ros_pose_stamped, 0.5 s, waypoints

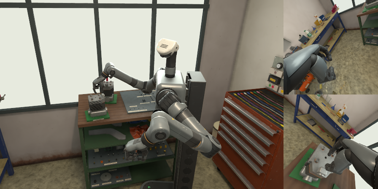R 596 -321 223, 2 -4 -100, 95 32 0, 15, tips 17 25 123, 25 68 125, 6 44 75, -13 40 67. L 216 511 284, 0 0 -100, -98 19 0, 10, tips 18 -28 107, 26 -65 109, 6 -44 75, -13 -40 67. Camera 150 1247 957, 5 -90 -43, -100 -7 2
right_pose: {position: {x: 0.5956, y: -0.3207, z: 0.2232}, orientation: {x: 0.584, y: 0.811, z: -0.012, w: 0.018}}
right_gripper: {position: 0.0148}
right_thumb: {thumb_x: 0.0167, thumb_y: 0.0246, thumb_z: 0.1230}
right_index: {index_x: 0.0254, index_y: 0.0682, index_z: 0.1253}
right_middle: {middle_x: 0.0056, middle_y: 0.0436, middle_z: 0.0748}
right_ring: {ring_x: -0.0131, ring_y: 0.0400, ring_z: 0.0669}
left_pose: {position: {x: 0.2161, y: 0.5115, z: 0.2840}, orientation: {x: -0.638, y: 0.770, z: 0.001, w: 0.001}}
left_gripper: {position: 0.0101}
left_thumb: {thumb_x: 0.0176, thumb_y: -0.0278, thumb_z: 0.1074}
left_index: {index_x: 0.0256, index_y: -0.0650, index_z: 0.1090}
left_middle: {middle_x: 0.0056, middle_y: -0.0438, middle_z: 0.0746}
left_ring: {ring_x: -0.0131, ring_y: -0.0403, ring_z: 0.0667}

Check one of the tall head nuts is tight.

right_pose: {position: {x: 0.6036, y: -0.3424, z: 0.2157}, orientation: {x: 0.304, y: 0.953, z: -0.004, w: 0.010}}
right_gripper: {position: 0.0132}
right_thumb: {thumb_x: 0.0166, thumb_y: 0.0258, thumb_z: 0.1240}
right_index: {index_x: 0.0254, index_y: 0.0673, index_z: 0.1253}
right_middle: {middle_x: 0.0056, middle_y: 0.0436, middle_z: 0.0749}
right_ring: {ring_x: -0.0133, ring_y: 0.0397, ring_z: 0.0663}
left_pose: {position: {x: 0.2165, y: 0.5115, z: 0.2840}, orientation: {x: -0.638, y: 0.770, z: 0.001, w: 0.001}}
left_gripper: {position: 0.0103}
left_thumb: {thumb_x: 0.0176, thumb_y: -0.0276, thumb_z: 0.1075}
left_index: {index_x: 0.0254, index_y: -0.0651, index_z: 0.1087}
left_middle: {middle_x: 0.0056, middle_y: -0.0439, middle_z: 0.0742}
left_ring: {ring_x: -0.0131, ring_y: -0.0402, ring_z: 0.0668}
